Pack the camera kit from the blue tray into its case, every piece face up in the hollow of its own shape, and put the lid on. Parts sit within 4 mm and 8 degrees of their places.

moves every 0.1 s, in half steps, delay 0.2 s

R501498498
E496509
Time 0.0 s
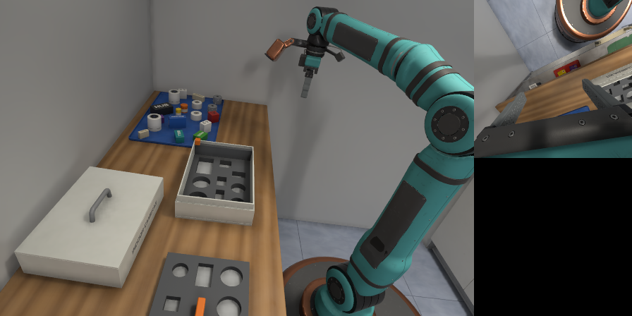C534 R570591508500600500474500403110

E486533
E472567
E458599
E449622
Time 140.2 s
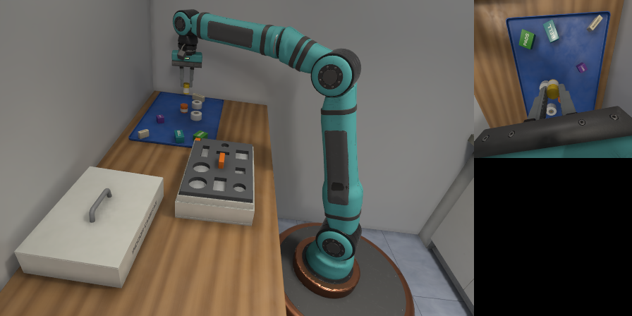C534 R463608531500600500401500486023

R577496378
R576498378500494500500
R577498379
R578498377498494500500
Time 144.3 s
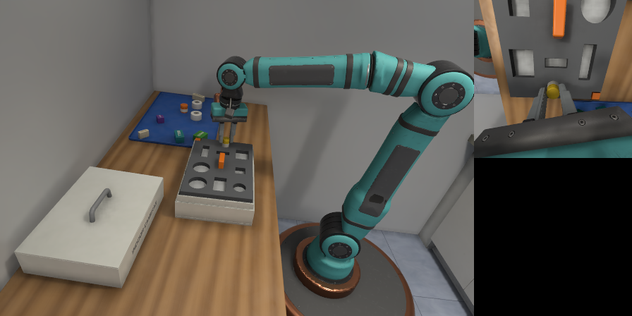C534 R503627467500600500403500478033

R502490500
R500478500
R499462504
R497450512
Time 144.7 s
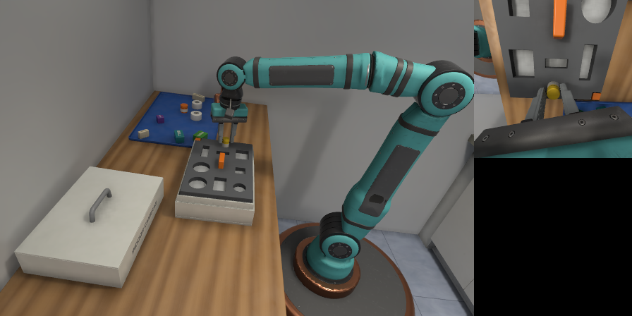C534 R503627467500600500403500478029

R488448534
R474454566
R463466598500498500532
R454478619
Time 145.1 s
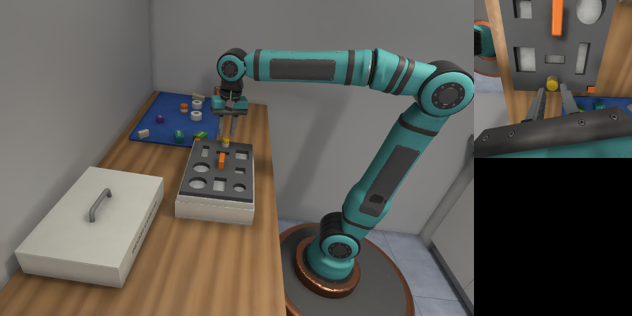C534 R502619470500600500403500477029

R454486629
R452492630
R452496632
R450498632
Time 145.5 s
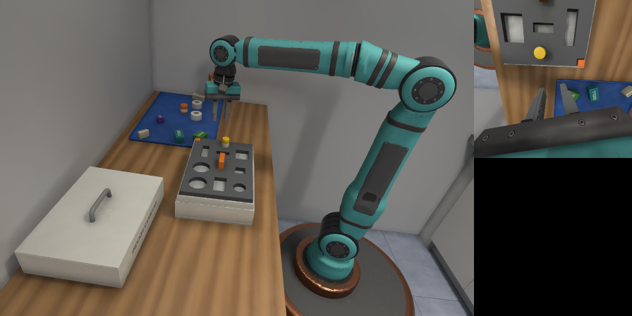C534 R494616489500600499403500477037

R450498632502498500500
R450498632
R451500632
R451502632
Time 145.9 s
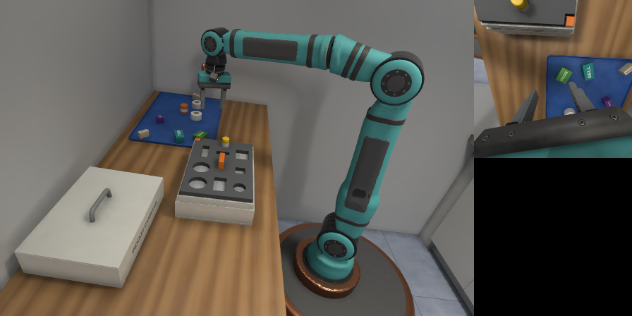C534 R486616511500600499403500476061

R451510630502498500500
R451520628
R454538623
R459560611
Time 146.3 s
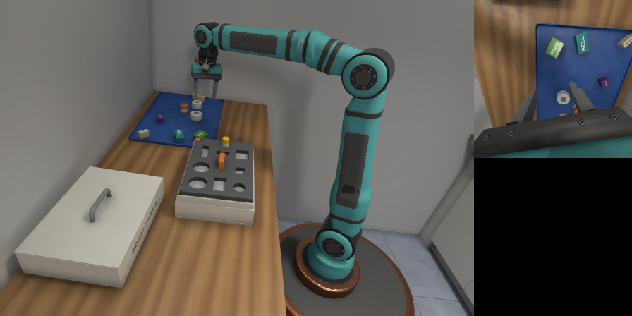C534 R477617533500600500403500475061

R467578588
R478588560
R488580532
R495562513
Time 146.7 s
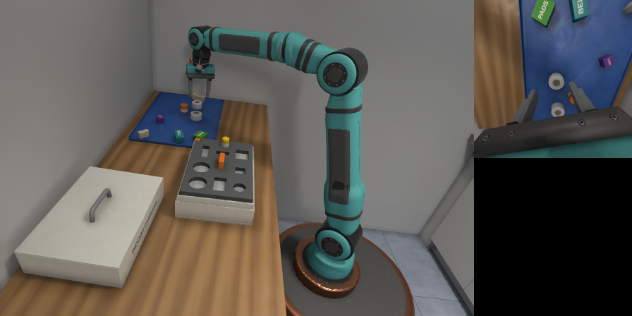C534 R471627551500600500403500475061

R499538504
hold
R501506498
hold
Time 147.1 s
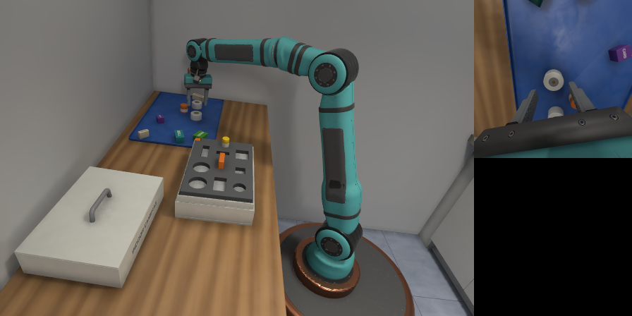C534 R469638554500600500403500475061

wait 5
R501496496
hold
hold
R501508496
R501520496500498500500
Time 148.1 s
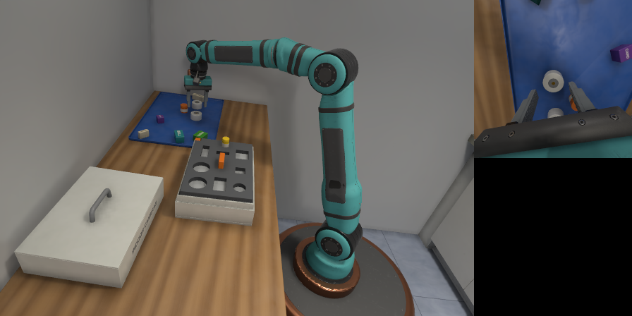C534 R469638553500600500403500475061

R501532498
R501534498
R501532498
R501528498
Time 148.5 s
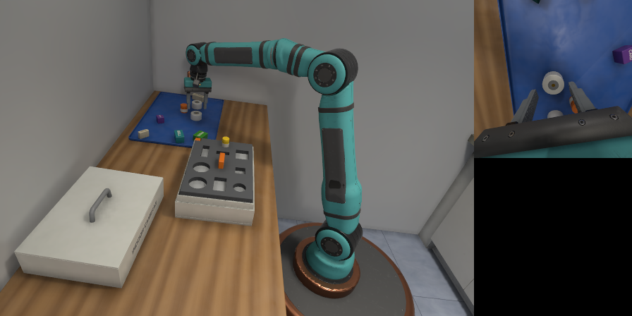C534 R469642553500600500403500474061

R501524498
R501522498
hold
hold
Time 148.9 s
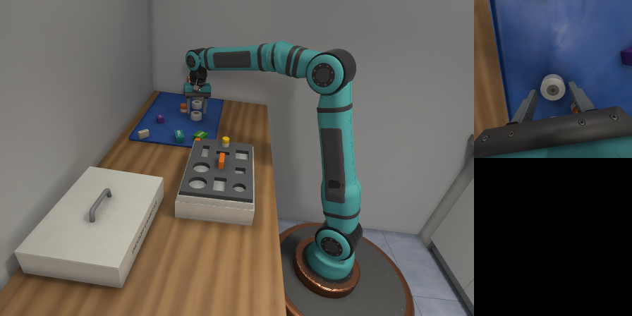C534 R469647553500600500403500474061

hold
R501498498500500500483
hold
hold
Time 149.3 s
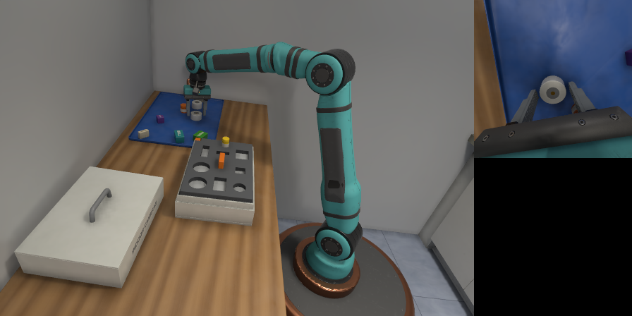C534 R469648553500600500403500474059

hold
hold
R503498497500500500494
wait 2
R501484498
R501468498
R501436496
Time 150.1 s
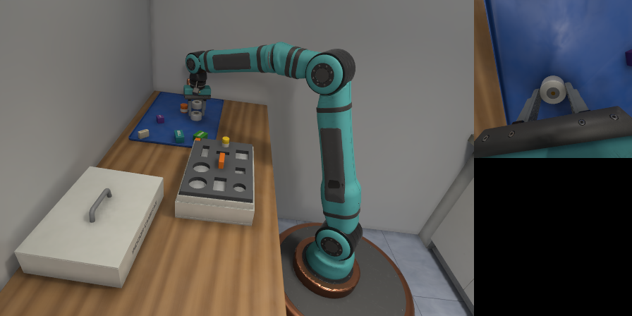C534 R469648553500600500403500474047

R503410490
R505386481500498500500
R507374467500496500500
R508374446
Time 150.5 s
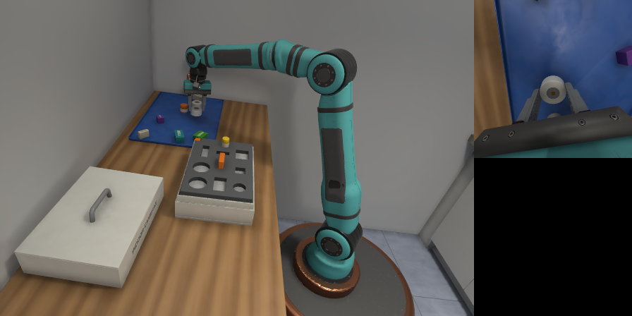C534 R469638553500600500403500474047

R512382427500496500500
R515402404500496500500
R518420389500496500500
R519446374500496500500
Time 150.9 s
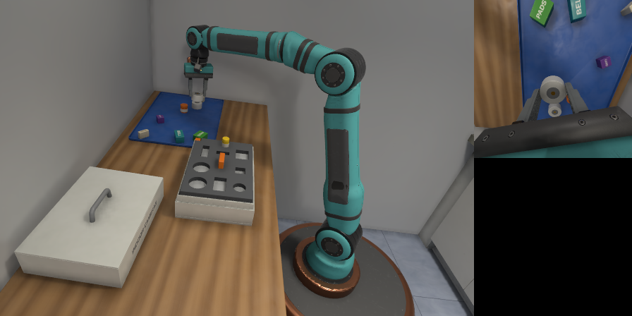C534 R470619544500600500404500472047

R520464366500496500500
R522482360500494500500
R522490358
R523496358497496501500
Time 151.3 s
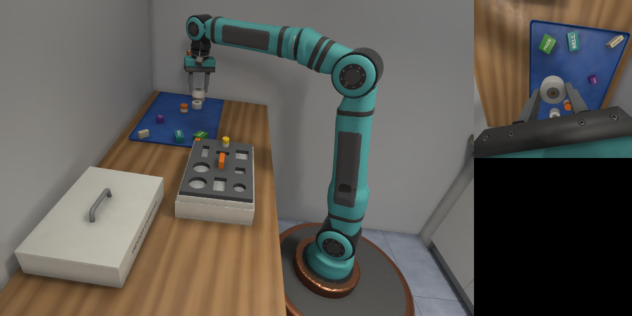C534 R473610524500600501405500470047

R521498360497496501500
R522498360498496499500
R521498359500496500500
R522498359500496500500
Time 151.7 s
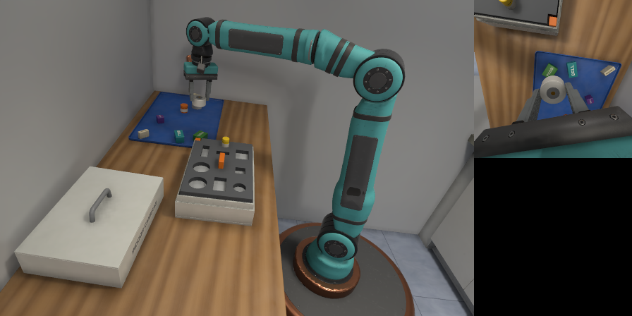C534 R477610501500600500406500467047

R523498359499494502500
R522498359
R521496358498496499500
R521500360498496499500
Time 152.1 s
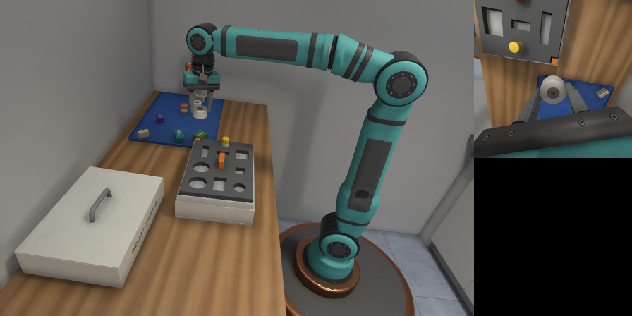C534 R480610477500600501407500465047

R522500360498496499500
R523506361498496499500
R521508362497496501500
R518518378
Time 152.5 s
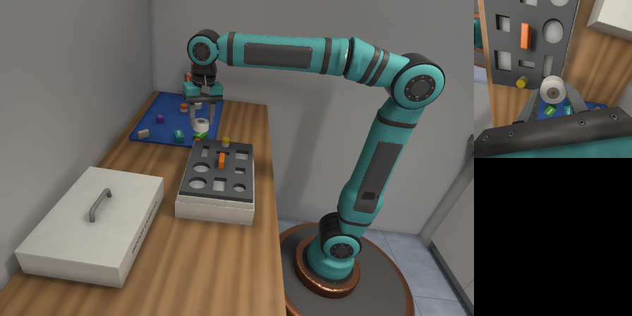C534 R483610454500600501407500463047

R516528398
R511532433498498499500
R507532464
R503520488
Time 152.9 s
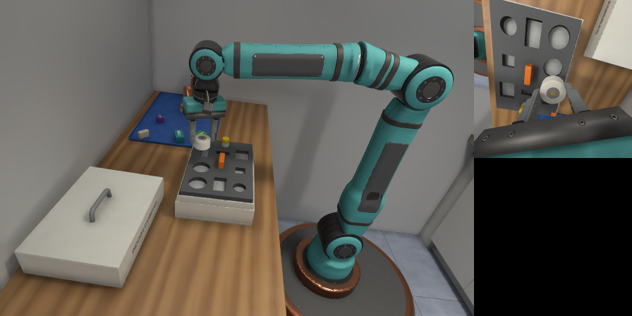C534 R486613435500600500408500461047

hold
R502502501
hold
hold
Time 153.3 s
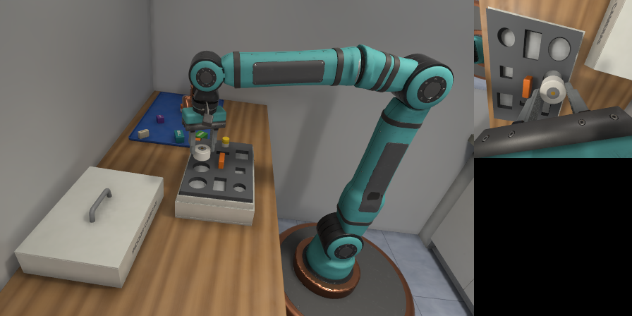C534 R486617432500600500408500460047

hold
hold
R504498502
R503498503
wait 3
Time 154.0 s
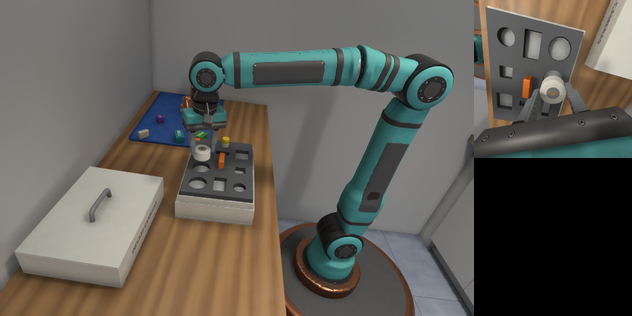C534 R486617432500600500408500460047

R503510499
R504522500
R504538500
R503546499
R503546499
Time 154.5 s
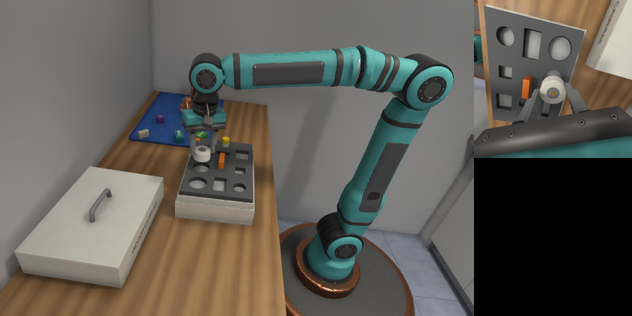C534 R486620432500600500408500460047

R502540501
R502532501
R502526501
R502516501
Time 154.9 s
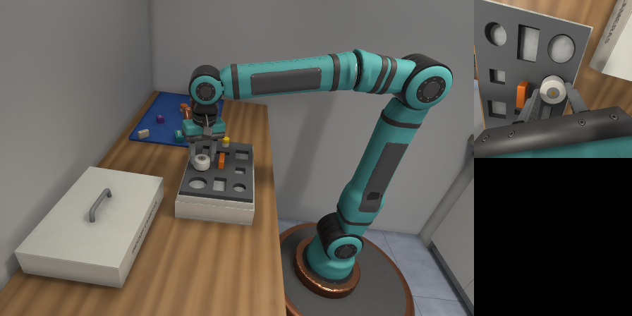C534 R487627432500600500408500460047

hold
hold
hold
R502500501500500500510
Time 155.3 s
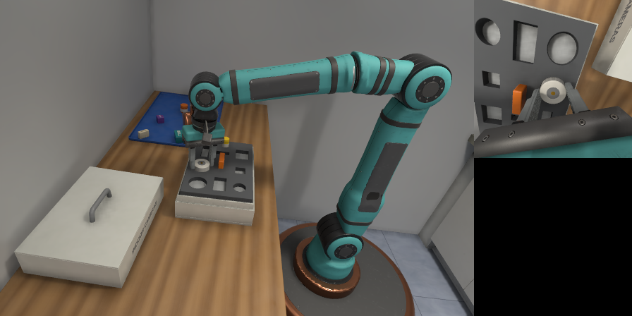C534 R487630432500600500408500460047

R502500501500500500507
hold
hold
R503490499
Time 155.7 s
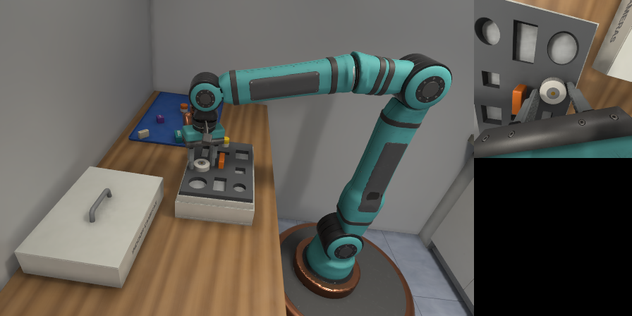C534 R487630432500600500408500460054

R503478499
R500464504
R494452515
R482450538
R466458568
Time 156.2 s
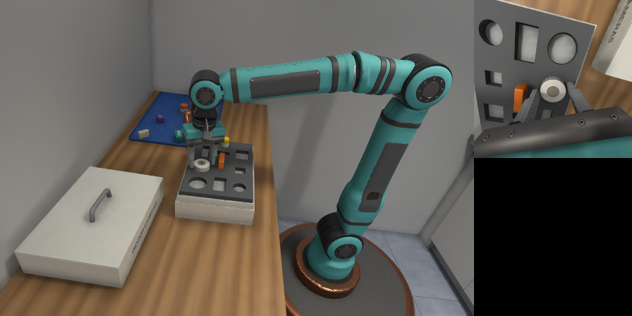C534 R487627433500600500408500460054

R453470595500498500486
R445480613
R441486621
R439492624502496501500
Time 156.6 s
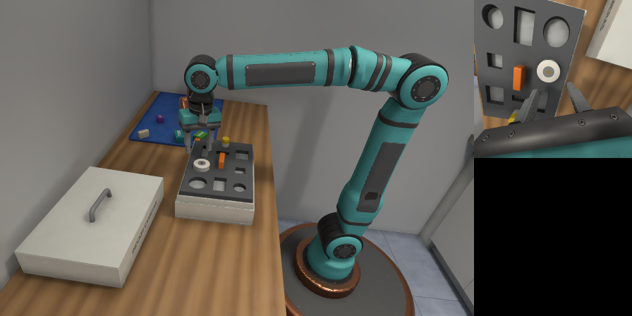C534 R480621444500600500408500460041

R439496624
R439498626502496501500
R438498626
R438496625502498501500
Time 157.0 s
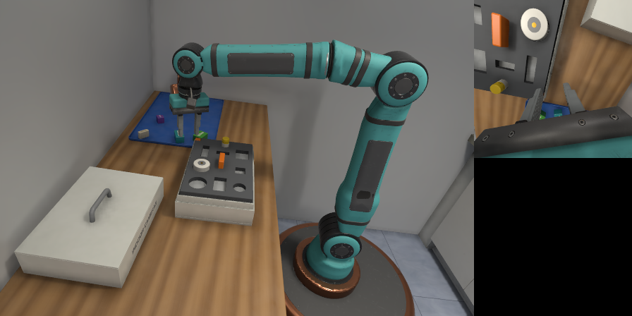C534 R469620466500600500409500458040

R438498623502496501500
R438498623
R439498624
R440498624500498500500
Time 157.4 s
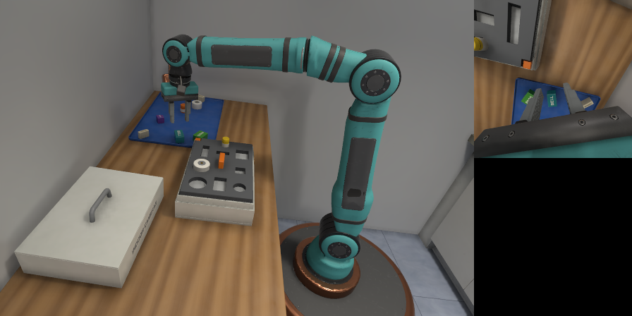C534 R460619485500600500410500457040

R440498624500496500500
R438500623
R440506622502496501500
R440514622
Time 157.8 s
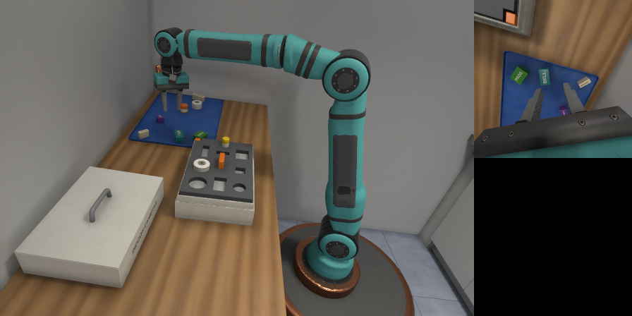C534 R449619505500600499411500455040

R443528617
R445546611502498501500
R452564592
R466576566
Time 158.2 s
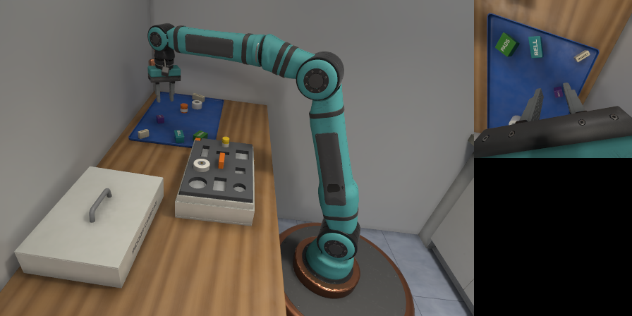C534 R439622525500600500411500454040

R482574538500498500500
R493558517
R498536504
R501516498
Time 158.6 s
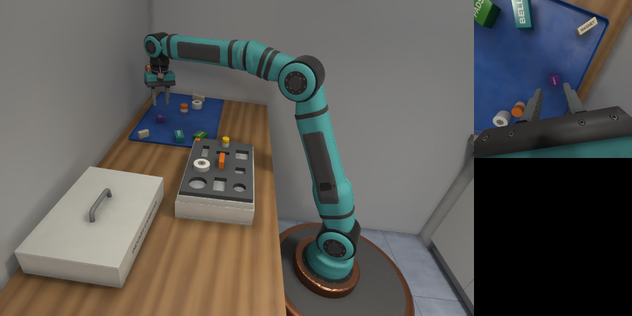C534 R433635536501600500412500453040

hold
hold
hold
hold
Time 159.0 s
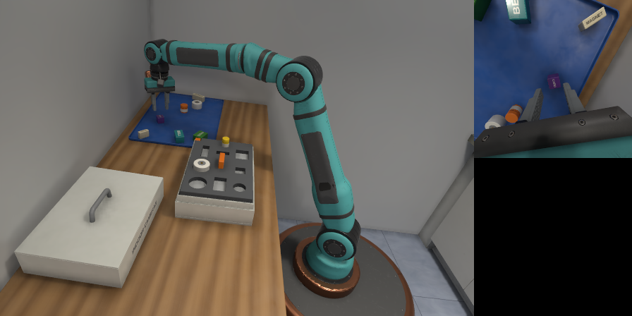C534 R433638537500600500412500453040

hold
R500496496
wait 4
R500508496
R499520497
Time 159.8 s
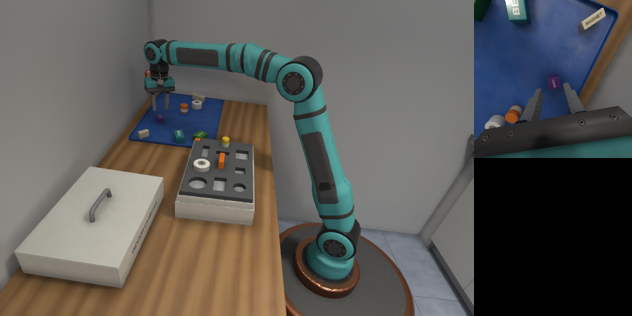C534 R433638536500600500412500453040

R499530497502502501500
R499534497
R499532497
R501528498
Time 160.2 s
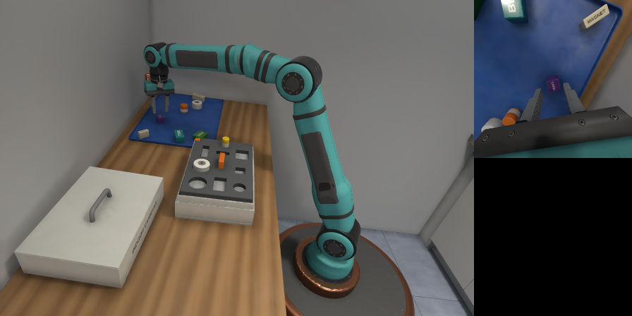C534 R433643536500600500412500453040

R501526498
R501522498
R501514498
hold
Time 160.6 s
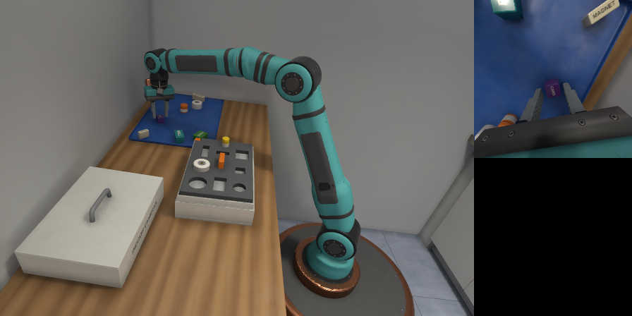C534 R433648536500600500411500453040

hold
hold
R501498498500500500483
hold
hold
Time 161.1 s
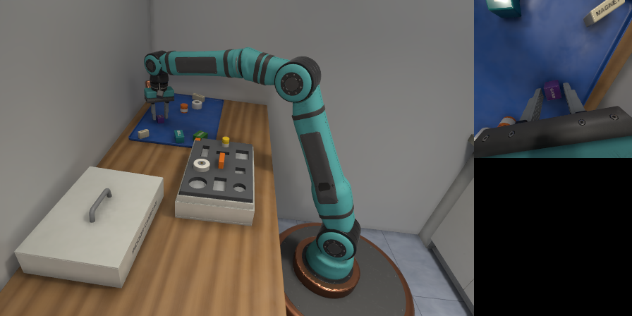C534 R433649536500600501411500453040

R502496496500500500493
hold
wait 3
R503484499
R503468499
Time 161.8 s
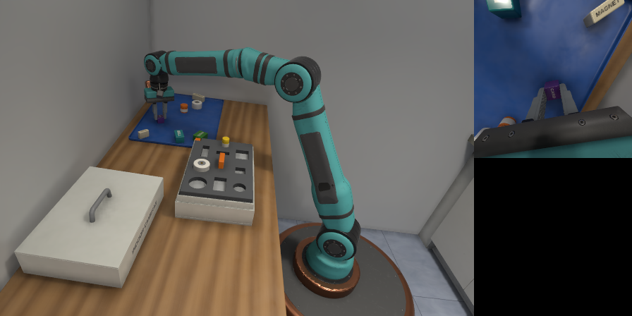C534 R433649536500600500411500453027

R504438497499496502500
R506412492499492502500
R513388484500484500500
R522374473500478500500
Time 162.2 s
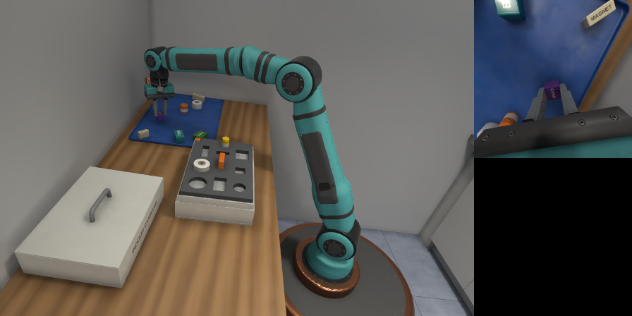C534 R433639536500600500413500451027

R533374459500474500500
R545382443500472500500
R559400427500470500500
R571420411500470500500
